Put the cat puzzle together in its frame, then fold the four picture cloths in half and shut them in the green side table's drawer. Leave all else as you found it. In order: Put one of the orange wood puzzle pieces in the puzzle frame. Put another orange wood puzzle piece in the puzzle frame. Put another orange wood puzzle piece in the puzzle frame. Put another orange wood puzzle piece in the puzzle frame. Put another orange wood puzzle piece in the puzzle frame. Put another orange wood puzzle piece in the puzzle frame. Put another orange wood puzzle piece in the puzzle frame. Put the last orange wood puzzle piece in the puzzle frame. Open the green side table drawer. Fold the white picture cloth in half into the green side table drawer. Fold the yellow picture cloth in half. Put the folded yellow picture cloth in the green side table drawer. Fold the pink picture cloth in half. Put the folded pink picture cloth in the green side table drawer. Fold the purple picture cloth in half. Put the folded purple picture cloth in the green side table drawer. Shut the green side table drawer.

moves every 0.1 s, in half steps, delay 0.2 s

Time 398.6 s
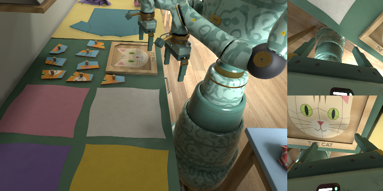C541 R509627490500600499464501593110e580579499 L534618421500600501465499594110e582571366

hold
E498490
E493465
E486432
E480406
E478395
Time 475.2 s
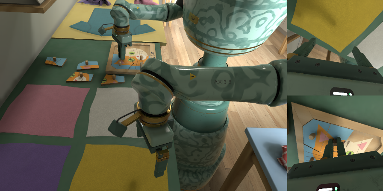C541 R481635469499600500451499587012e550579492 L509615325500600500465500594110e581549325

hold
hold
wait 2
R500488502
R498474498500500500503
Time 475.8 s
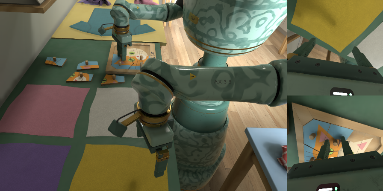C541 R481635469499600500451499587034e550579492 L509615325500600500465500594110e581549325

R488472488
R478476476498500502500
R466486464496500504500
R460496458496500506500e462496482
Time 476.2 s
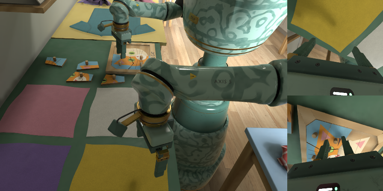C541 R479629466499600500451499587037e547579491 L509615325500600500465500594110e581549325

R456498456496502506500e460494482
R456498456496502506504e462490474
R458500454e462490476
R460502454498500504500e462488472
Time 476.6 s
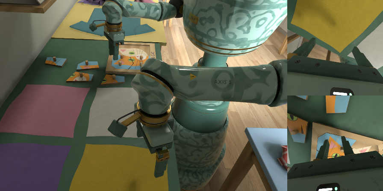C541 R469629457495600497452500588041e539578486 L509615325500600500465500594110e581549325

R458504454498500504500e464484466
R460508454e462480464
R462510454e460478464
R462508454498500500503e458476464
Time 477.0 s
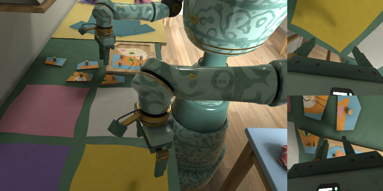C541 R461630448493600496452500588041e529574479 L509615325500600500465500594110e581549325

R462508454e456472464
R460510456e454466466
R456514462e446458470
R454518470e440452476
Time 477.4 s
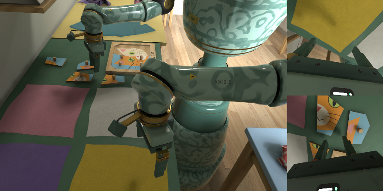C541 R451633436493600496452500588044e519567471 L509615325500600500465500594110e581549325

R462516478
R474512486500500502503
R486506494
R496500498
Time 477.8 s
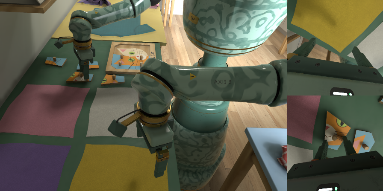C541 R443637431493600496452500588044e507557466 L509615325500600500465500594110e581549325

hold
R500500500498500500503
R500500502498500500503
R500500502500500500495
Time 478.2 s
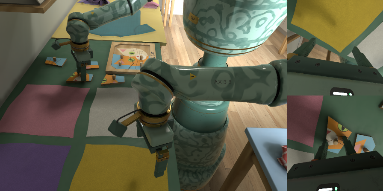C541 R443637431493600496452500588044e506557466 L509615325500600500465500594110e581549325

hold
hold
R498500500500500500492
R496500502
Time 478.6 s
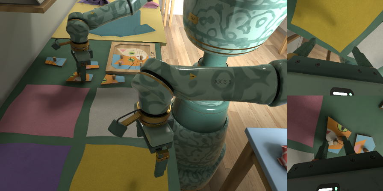C541 R442637431493600496452500588042e506557466 L509615325500600500465500594110e581549325

R496500502500500500492
hold
R500500500500500500492
hold
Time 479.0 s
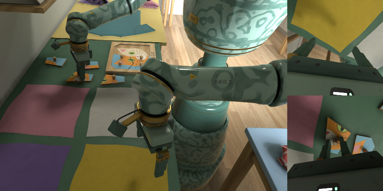C541 R442637431493600496452500588026e505556466 L509615325500600500465500594110e581549325

R502500500500500500492
hold
R500500502500500502495
hold
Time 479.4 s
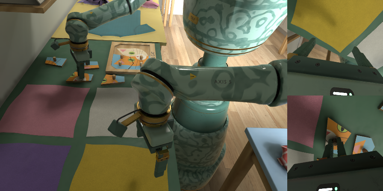C541 R442637431493600496452500588012e505556466 L509615325500600500465500594110e581549325

R500500500500500500495
hold
hold
hold
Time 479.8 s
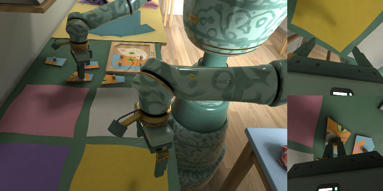C541 R442637431493600496452500588012e505556466 L509615325500600500465500594110e581549325

hold
R508488502
R516476504
R530470508
R544466514
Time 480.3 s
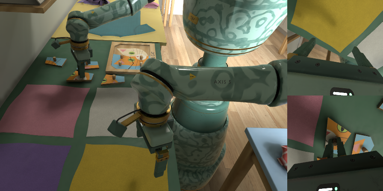C541 R444633431492600496452500588012e509559466 L509615325500600500465500594110e581549325

R550470522e558544526
R548478532500498498500e550538534
R542486542500496498500e544534538
R540492548500494500500e542530540
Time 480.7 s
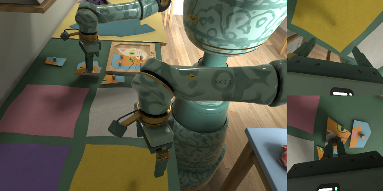C541 R454628437492600495451500587012e522569472 L509615325500600500465500594110e581549325

R540494550502494500500e540526542
R538494552502494498500
R538496552
R538498552
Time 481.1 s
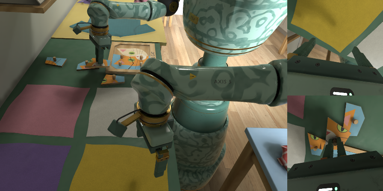C541 R463626448493600495447500585012e531575481 L509615325500600500465500594110e581549325

R538500552500500500500
R538500552e538514544
R538500554e536510546
R538502552e538506542
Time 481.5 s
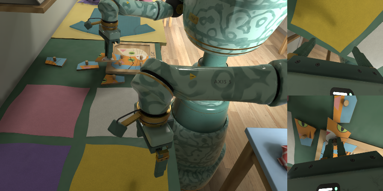C541 R470626458493600495447500585012e540578490 L509615325500600500465500594110e581549325

R536502552e538504538
R538500550e540504536
R538500550e540502536
R538502552e542498536
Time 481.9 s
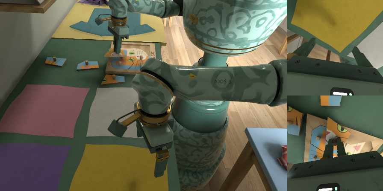C541 R478626470493600495447500585012e549580499 L509615325500600500465500594110e581549325

R540502550e544496532
R542506542e548494524
R548512534e554492516
R554516526e560490510
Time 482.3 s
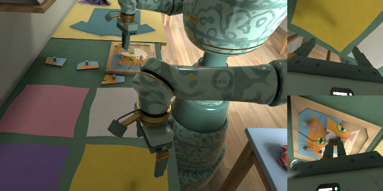C541 R487627480493600495447501585012e559579506 L509615325500600500465500594110e581549325

R556518518e560488502
R556518512e558484498
R544516502502500500500
R530512496
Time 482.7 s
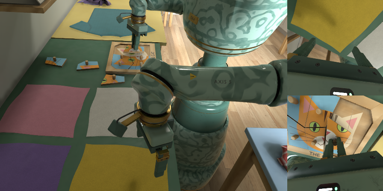C541 R499631485493600495447501585012e573576507 L509615325500600500465500594110e581549325

R516508496
hold
hold
R500498500
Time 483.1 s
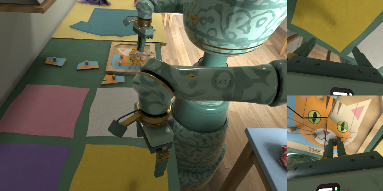C541 R503632484493600496447500585012e577575505 L509615325500600500465500594110e581549325

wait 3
R502500500
R502502500
hold
R500502500
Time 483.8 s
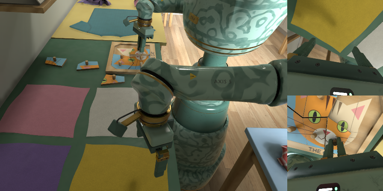C541 R503633484493600496447500585012e577575505 L509615325500600500465500594110e581549325

R500504500
R500506500
R500506500
R500504500
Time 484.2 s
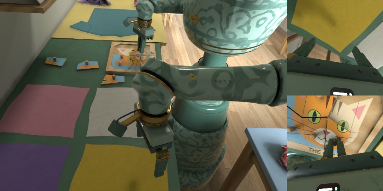C541 R503634484493600496447500585012e577575505 L509615325500600500465500594110e581549325

R500502500
R500502500
R502504500
hold
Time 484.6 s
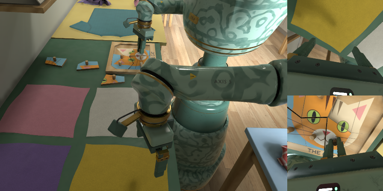C541 R503635484493600496447500585012e577575504 L509615325500600500465500594110e581549325

R500502502
hold
hold
R500502500
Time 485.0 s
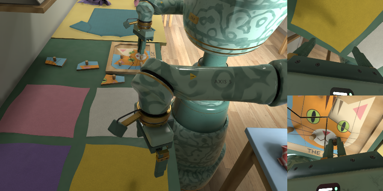C541 R503635484493600496447500585012e577575504 L509615325500600500465500594110e581549325

hold
R500500500
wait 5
R502500500
hold
R502498500
hold
R502500498
hold
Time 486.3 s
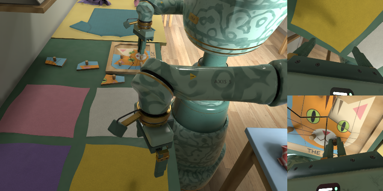C541 R504635484493600496447500585012e577575504 L509615325500600500465500594110e581549325

hold
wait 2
R500500502500500500522
hold
hold
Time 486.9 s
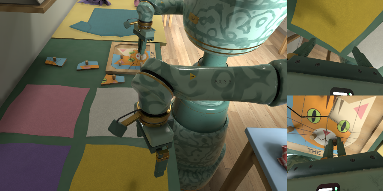C541 R504635484493600496447500585012e578575504 L509615325500600500465500594110e581549325

hold
hold
hold
R500486500
R500472498500498500506
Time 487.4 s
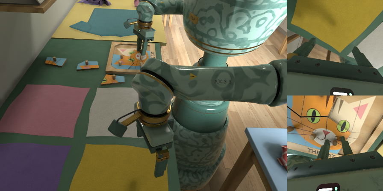C541 R504635484493600496447500585034e578575504 L509615325500600500465500594110e581549325

R496468494500490500500
R492472490500482498497
R486484486502474498500
R482494480504468498500e458508528
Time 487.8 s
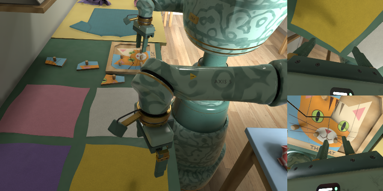C541 R503628482494600496439500579037e575575507 L509615325500600500465500594110e581549325

R482498480504466498500e454508528
R484498480502466496500
R484498480502466496500
R482496480502466498505
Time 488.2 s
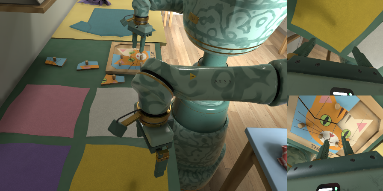C541 R499628478496600497423499563037e566577512 L509615325500600500465500594110e581549325

R482496480502466498500
R482498480502466498500e452502514
R482498480502466498500
R484498480502466498500
